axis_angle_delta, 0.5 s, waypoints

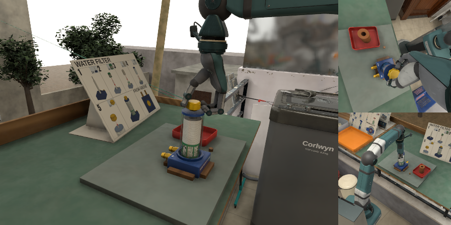R 583 -37 187, 56 22 -80, -74 -29 -60, 26, tips 13 27 126, 23 67 96, 4 71 101. Base. Camera 477 495 351, 28 -90 -32, -95 -31 4

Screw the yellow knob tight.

position: 0.0 0.0 -0.2; rotation: 0.00 0.02 -1.00 3.4; gripper: 3.0; thumb: 0.4 -0.8 0.0; index: 0.0 -0.1 0.0; middle: 0.0 -0.1 0.0
base: 0.0 0.0 0.0
